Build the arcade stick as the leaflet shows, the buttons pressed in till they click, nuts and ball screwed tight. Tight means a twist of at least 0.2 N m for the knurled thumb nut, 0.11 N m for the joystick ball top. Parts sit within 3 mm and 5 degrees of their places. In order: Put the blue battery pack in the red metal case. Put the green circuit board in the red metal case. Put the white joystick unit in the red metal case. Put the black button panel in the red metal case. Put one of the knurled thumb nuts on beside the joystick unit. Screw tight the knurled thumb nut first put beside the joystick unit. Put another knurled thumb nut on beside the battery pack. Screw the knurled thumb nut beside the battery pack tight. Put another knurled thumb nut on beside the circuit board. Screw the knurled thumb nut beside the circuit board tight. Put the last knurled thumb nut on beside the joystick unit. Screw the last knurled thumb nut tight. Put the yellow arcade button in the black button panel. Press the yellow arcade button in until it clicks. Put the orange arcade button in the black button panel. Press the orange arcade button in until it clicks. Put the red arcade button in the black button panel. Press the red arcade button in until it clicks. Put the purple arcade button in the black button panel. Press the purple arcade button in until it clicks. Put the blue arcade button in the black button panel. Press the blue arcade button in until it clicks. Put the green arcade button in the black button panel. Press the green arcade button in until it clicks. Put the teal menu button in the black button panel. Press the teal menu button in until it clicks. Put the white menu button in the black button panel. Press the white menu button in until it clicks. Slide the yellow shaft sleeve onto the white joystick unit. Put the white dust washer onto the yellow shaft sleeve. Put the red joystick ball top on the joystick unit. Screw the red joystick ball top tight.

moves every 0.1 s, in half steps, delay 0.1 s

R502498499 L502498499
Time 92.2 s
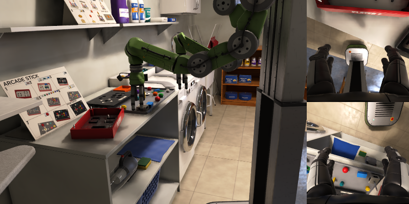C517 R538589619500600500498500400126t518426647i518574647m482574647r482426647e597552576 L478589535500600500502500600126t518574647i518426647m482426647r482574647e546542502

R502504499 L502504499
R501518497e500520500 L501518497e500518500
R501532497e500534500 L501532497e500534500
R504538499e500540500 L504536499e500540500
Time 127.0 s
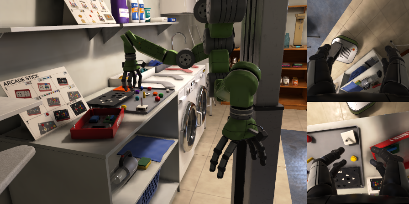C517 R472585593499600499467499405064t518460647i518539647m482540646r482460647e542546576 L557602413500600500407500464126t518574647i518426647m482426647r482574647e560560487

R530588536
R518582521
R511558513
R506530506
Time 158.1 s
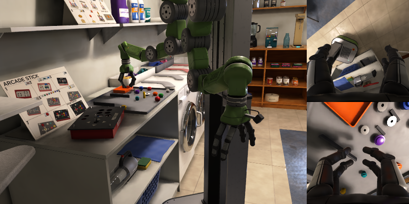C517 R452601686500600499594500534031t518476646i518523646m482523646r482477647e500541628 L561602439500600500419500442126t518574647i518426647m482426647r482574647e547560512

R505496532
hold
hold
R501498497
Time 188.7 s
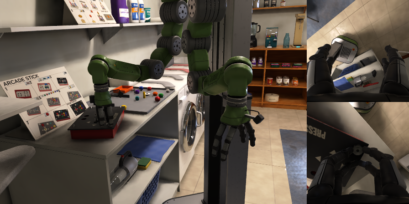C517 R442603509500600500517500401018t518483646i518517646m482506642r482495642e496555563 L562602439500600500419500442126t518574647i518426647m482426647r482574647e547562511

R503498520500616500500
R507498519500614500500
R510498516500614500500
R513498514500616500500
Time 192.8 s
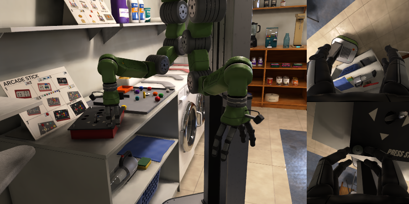C517 R451603512501600500457500590032t518476647i518524646m482523646r482476647e502549568 L562602439500600500419500442126t518574647i518426647m482426647r482574647e547562511

R495500510500434500500
R498498505500462500500
hold
hold
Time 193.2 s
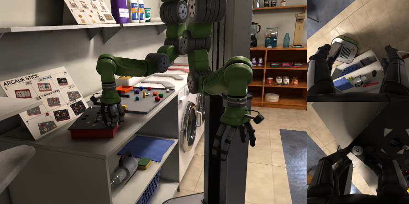C517 R450603513500600501431500572032t518476647i518524646m482523646r482476647e502548568 L561602439500600500419500442126t518574647i518426647m482426647r482574647e547562511

Re503488503
hold
hold
R501498504498502501500t500503500i500498500m500498500r500503500
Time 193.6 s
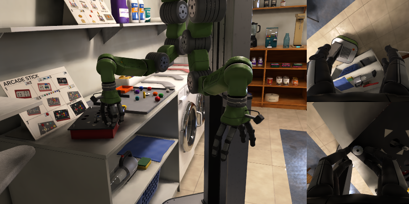C517 R450603513501600501431500572032t518476647i518524646m482523646r482476647e503547568 L562602439500600500419500442126t518574647i518426647m482426647r482574647e547562511

R503498503500506500500t500509500i500492500m500492500r500508500
R504498501500516500500t500509500i500491500m500492500r500509500
R506498498500532500500t500506498i500492498m500492498r500508498
R506500494500566500500t500511494i500484493m500485493r500515493
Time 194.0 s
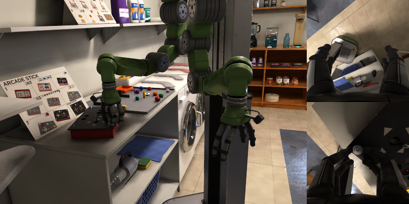C517 R451603513501600500441500581021t518482647i518519647m482516646r482485646e503548569 L562602439500600500419500442126t518574647i518426647m482426647r482574647e547562511

R507500489500598500500t500518491i500474487m500477489r500523488
R506498485501612502500t500519491i500474488m500481490
R501498485501614502500t500521491i500473488m500486493r500515493
R497498484500614500500
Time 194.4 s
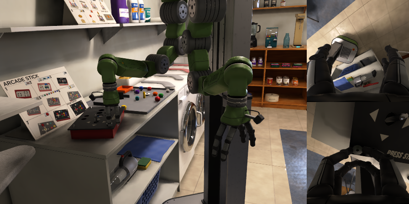C517 R451603510500600501505499600018t518483646i518517646m482505641r482495641e502550566 L562602439500600500419500442126t518574647i518426647m482426647r482574647e547562511

R493498486500616500500
R492498488501614502500t500520492i500473487
R489498491501614502500
R485498494498616501500
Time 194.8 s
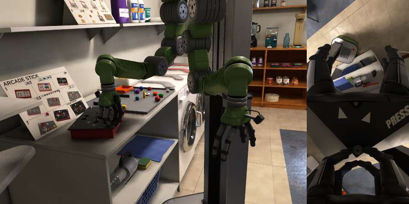C517 R450603506500600501579499561018t518483646i518517646m482506641r482495642e499552563 L562602439500600500419500442126t518574647i518426647m482426647r482574647e547562511

R485498499498616501500
R484498503500614500500
R485498505500614500500
R486498509500614500500
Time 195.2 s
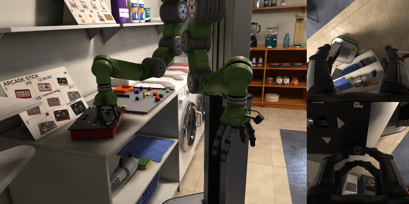C517 R446603505500600500598500480018t518483646i518517646m482506641r482495642e497553562 L561602439500600500419500442126t518574647i518426647m482426647r482574647e547562511

R488498513500614500500
R491498516500614500500
R493498517500616500500
R496498518502614499500
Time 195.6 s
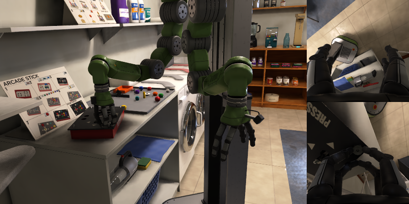C517 R443603508500600500538500408018t518483646i518517646m482506641r482495642e496555562 L561602439500600500419500442126t518574647i518426647m482426647r482574647e547562511

R498498520502614499500
R503498520501614502500
R507498519501614502500
R510498518500614500500
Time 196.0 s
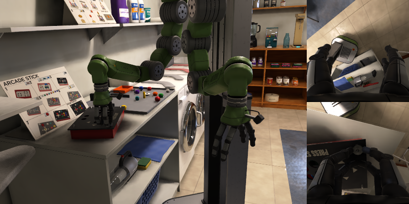C517 R443603512500600500465500406018t518483646i518517646m482506641r482495642e496558564 L562602439500600500419500442126t518574647i518426647m482426647r482574647e547562511

R514498516500614500500
R515498514500614500500
R518498509500610500500
R515498506500592500500
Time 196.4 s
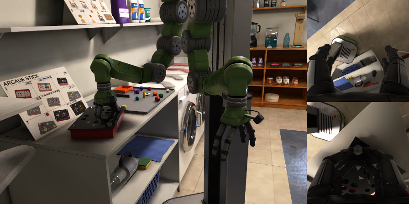C517 R445603514500600500406500465018t518483646i518517646m482506641r482495642e499561567 L562602439500600500419500442126t518574647i518426647m482426647r482574647e547562511

R511498502500568500500t501519491i499472487
R507498502500536500500i499472487
Ri499472487
Ri499472487
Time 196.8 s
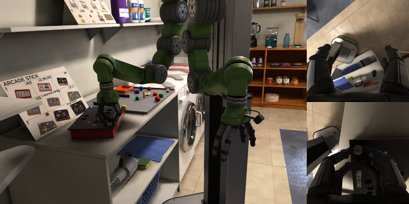C517 R447603515500600500400500507018t519483646i518517646m482506641r482495642e499562567 L562602439500600500419500442126t518574647i518426647m482426647r482574647e547562511

Ri499472487
Rt500515494i499479491m500489495r500511495
R501498502500496500500t500505498i500492497m500496498r500504498
R501498502500492500500t500499500i500501500m500501500r500499500
R499498503500482500500t500499500i500501500m500501500r500499500
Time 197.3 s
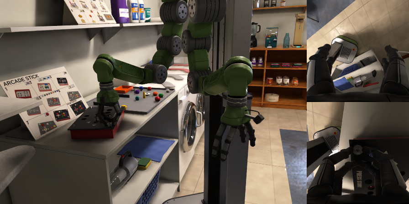C517 R447603515500600501400500504021t519482647i518518646m482507642r482494642e499561567 L561602439500600500419500442126t518574647i518426647m482426647r482574647e547562511

R496500501498464501500t500499500i500501500m500501500r500499500
R492500501498432501500t500498500i500502500m500502500r500498500
R487498498500402500500t500495500i500505500m500507501r500492501
R485498494500390500500t500494500i500506500m500511503r500488503
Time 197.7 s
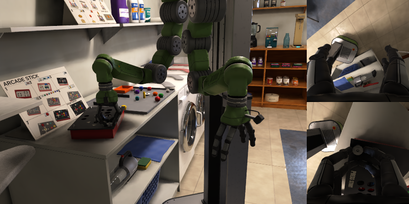C517 R445603514500600500406500466025t519480647i518521646m482509642r482492642e498560566 L561602439500600500419500442126t518574647i518426647m482426647r482574647e547562511

R486498490500386500500t500497500i500504500m500511503r500488503
R492498488500386500500i500501500m500509503r500491503
R495498487498386501500i500499500m500506502r500494502
R499500485498386501500
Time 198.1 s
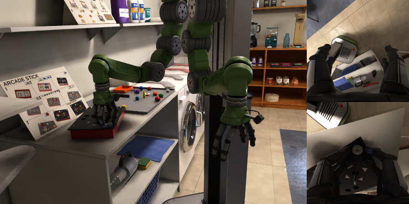C517 R443603512500600501463501407034t519475647i518525646m482521646r482479646e496557564 L561602439500600500419500442126t518574647i518426647m482426647r482574647e547562511

R503498484500386500500
R505498483500388500500
R508500487500388500500m500501500
R511498490498386501500
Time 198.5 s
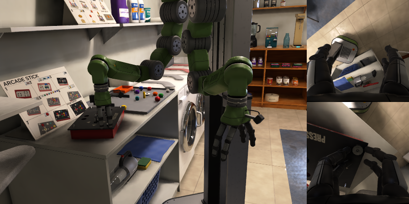C517 R443603508500600501546500411033t519476647i518524646m482523646r482477647e496555562 L562602439500600500419500442126t518574647i518426647m482426647r482574647e547562511

R514498491497386499500
R517498494500386500500
R520498497500386500500
R519498500500386500500
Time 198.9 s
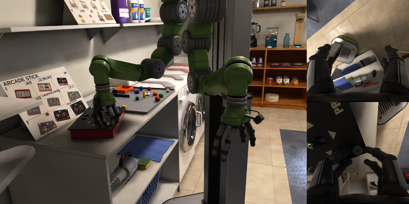C517 R446603506500600500597500477033t519476647i518524646m482524646r482477647e497553562 L562602439500600500419500442126t518574647i518426647m482426647r482574647e547562511

R518500504500388500500
R518500509500388500500
R517500511500386500500
R513498514499386498500
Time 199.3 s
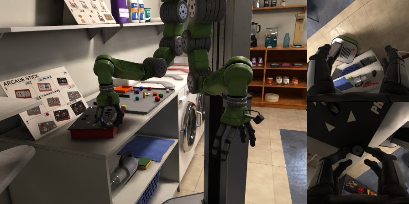C517 R449603506500600501581500559033t519476647i518524646m482524646r482477647e500553564 L562602439500600500419500442126t518574647i518426647m482426647r482574647e547562511

R512498517499388498500
R508498518498386501500
R505500520498386501500
R501500521500388500500
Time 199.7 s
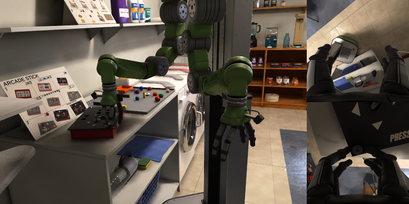C517 R451603509500600500509500600033t519476647i518524646m482524646r482477647e502551567 L561602439500600500419500442126t518574647i518426647m482426647r482574647e547562511

R498498520500392500500
R494498515500408500500
R495498510500432500500
R498500507500464500500
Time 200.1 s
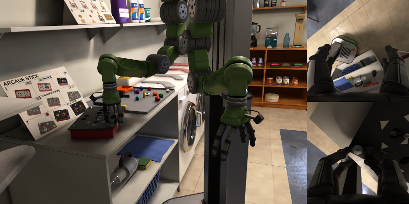C517 R450603513500600500440500580033t519476647i518524646m482524646r482477647e503549569 L562602439500600500419500442126t518574647i518426647m482426647r482574647e547562511

hold
hold
R501498502500500500500
hold
hold
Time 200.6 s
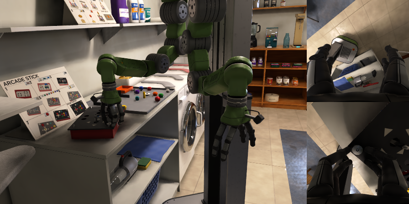C517 R450603513500600500432500573033t519476647i518524646m482524646r482477647e503549569 L562602439500600500419500442126t518574647i518426647m482426647r482574647e547562511

R503498501500502500500t500503500i500498500m500498500r500503500
R502498499500506500500t500509500i500492500m500492500r500508500
R504498499500516500500t500512500i500488500m500488500r500511500
R506498498500532500500t500505498i500493498m500493498r500507498
R506498494500566500500t500510495i500485494m500486494r500514494
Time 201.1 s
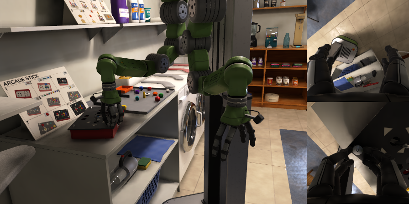C517 R451603513500600500439500579021t519482648i518519647m482516647r482485647e503549568 L562602439500600500419500442126t518574647i518426647m482426647r482574647e547562511

R507500489500598500500t500517491i500475487m500480489r500521488
R506498485501612502500t500519491i500474487m500481490r500520489
R501498485501612502500t500521491i500472487m500485493r500516492
R497496484500614500500i500473488r500515493
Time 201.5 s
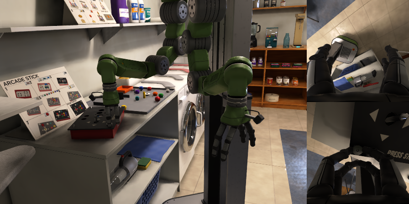C517 R451603509500600501516499599018t519483646i518517646m482506641r482495641e502552566 L561602439500600500419500442126t518574647i518426647m482426647r482574647e547562511

R493496486500614500500
R492498488501612502500i500472487
R489498491501612502500
R487498494499614503500
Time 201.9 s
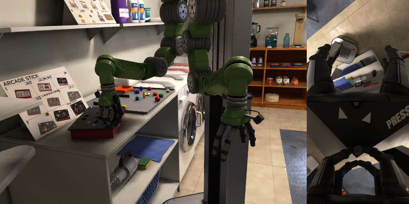C517 R449603506500600501579499562018t519484646i518518646m482506642r482495642e499553563 L561602439500600500419500442126t518574647i518426647m482426647r482574647e547562511

R485496499499614503500
R484498501500614500500
R485498505500614500500
R486498509500612500500
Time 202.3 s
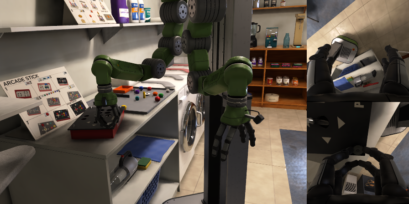C517 R446603505500600500598500481018t519484646i518518646m482506642r482495642e497554561 L562602439500600500419500442126t518574647i518426647m482426647r482574647e547562511

R487498511500612500500
R490498514500612500500
R493498517501614502500
R496498518501614502500
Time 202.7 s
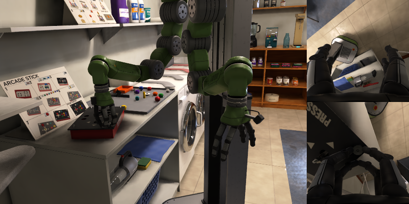C517 R443603508500600500551500414018t519484646i518518646m482506642r482495642e496556562 L561602439500600500419500442126t518574647i518426647m482426647r482574647e547562511

R498498520500614500500
R502498518500614500500
R506498517500610500500
R507498514500590500500
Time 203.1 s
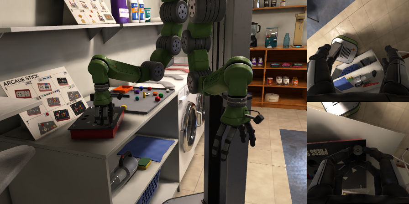C517 R443603511500600500469500405018t518483646i518517646m482506642r482495642e496558564 L562602439500600500419500442126t518574647i518426647m482426647r482574647e547562511

R506498511500568500500
R505498507500538500500
hold
hold
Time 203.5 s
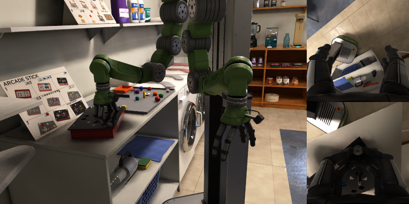C517 R444603513500600500433500426019t518483646i518518646m482506642r482495642e497559565 L562602439500600500419500442126t518574647i518426647m482426647r482574647e547562511

R505498507500540500500
R510498509500578500500
R514498510500594500500
R513498508500590500500
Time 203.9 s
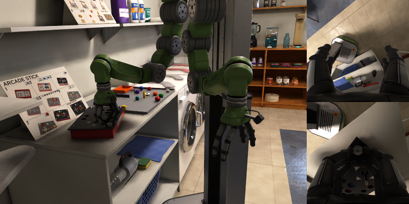C517 R445603514500600500411500454020t517483647i518518646m482506642r482495642e498561566 L562602439500600500419500442126t518574647i518426647m482426647r482574647e547562511

R511498502500556500500t502520491i499472486
R507498495500520500500i499473486
Ri498473486
Ri498473487
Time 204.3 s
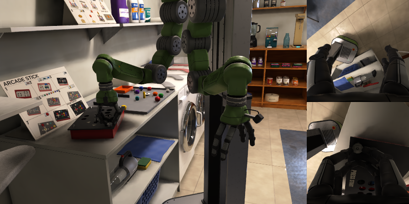C517 R446603515500600501401500487018t517483646i518517646m482506642r482495642e499561567 L561602439500600500419500442126t518574647i518426647m482426647r482574647e547562511

R502500499i498473487
Ri498473487
Ri498473487
Ri498473487
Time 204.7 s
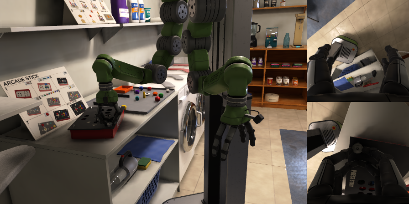C517 R446603516500600500401500486018t517483647i518517646m482506642r482495642e499562567 L562602439500600500419500442126t518574647i518426647m482426647r482574647e547562511

Rt501517493i498477490m500487494r500513494
Rt501507498i499490497m500494498r500506498
Rt500499500i500500501m500501500r500499500
Rt500499500i500501500m500502500r500498500
Rt500499499i500501499m500502499r500498499
Rt500499499i500502499m500502499r500498499
R503498501t500496500i500504500m500505501r500495501
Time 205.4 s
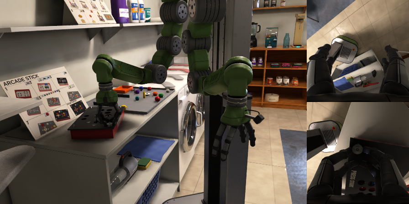C517 R446604515500600500401500487023t517480646i518519646m482508642r482493642e499562567 L562602439500600500419500442126t518574647i518426647m482426647r482574647e547562511

Rt501492500i500509500m500513503r500487503
Rt501494500i500507500m500513503r500486503
Rt501498500i500503500m500511503r500488503
Rm500507502r500492502
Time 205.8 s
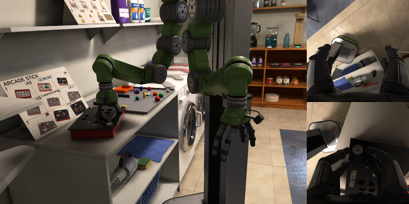C517 R446603515500600500401500486037t518473646i518526646m482520645r482480645e499562567 L562602439500600500419500442126t518574647i518426647m482426647r482574647e547562511

R501480510500496500500
R501458521500488500500
R501466559500470500500
R504488602500448500500
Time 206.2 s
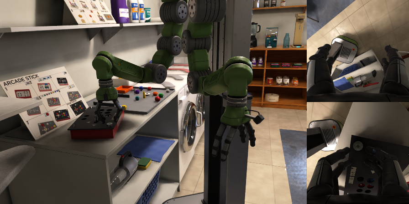C517 R446598518500600500402500480036t518474646i518526646m482525646r482475646e500561570 L561602439500600500419500442126t518574647i518426647m482426647r482574647e547562511

R505500630499434498500
R503502637502432499500
R501504637502432499500
R502504635502430499500
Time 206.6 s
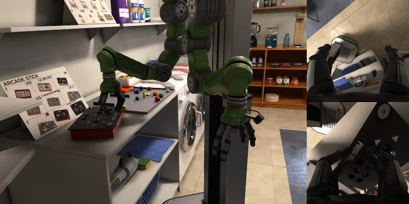C517 R446598545499600499422499437036t518474646i518526646m482525646r482475646e509562585 L562602439500600500419500442126t518574647i518426647m482426647r482574647e547562511

R502504633502430499500
R498504634503430501500
R487504634503430501500
R478504632504432501500
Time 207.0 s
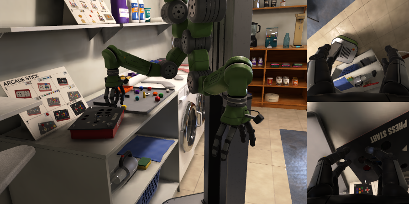C517 R446598574499600499464499407036t518474646i518526646m482525646r482475646e517560593 L562602439500600500419500442126t518574647i518426647m482426647r482574647e547562511

R483504633504432501500
R495504633503432501500
R510504634503432501500
R523502634503434501500
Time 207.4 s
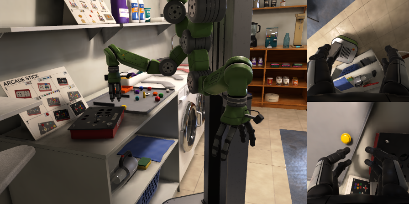C517 R443599602499600498514499401036t518474646i518526646m482525646r482475646e517557596 L561602439500600500419500442126t518574647i518426647m482426647r482574647e547562511

R529502632503432501500
R533502631504430499500
R531502631504428499500
R524504631503428501500
